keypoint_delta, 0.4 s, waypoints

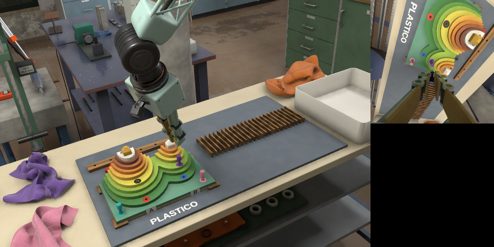R -77 579 888, 15 92 36, -69 -16 70, 12. Camera 751, -5 52 85, 100 9 0

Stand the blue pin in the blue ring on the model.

R480565455533467546545474525
